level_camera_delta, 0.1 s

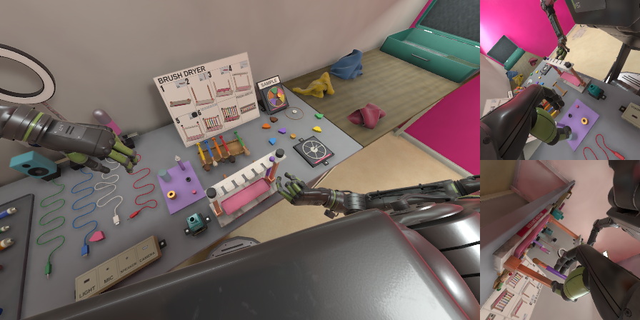R 151 494 252, -55 5 83, -83 -4 -55, 20, tips 15 29 124, 24 64 125, 6 64 125, -10 40 63, -22 39 57. L -306 343 205, 1 100 1, -99 1 -17, 42, tips 15 -18 124, 24 -75 125, 6 -76 126, -10 -40 66, -22 -39 59. Base. Head -16 56. Camera 625, 0 83 55, 100 0 0

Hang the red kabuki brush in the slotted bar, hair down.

R539515523487488496501t500500499i500500500m500500500r500500502l500500501 L500500501500500500499t500500500i500500500m500500500r500500500l500500500 B500500500
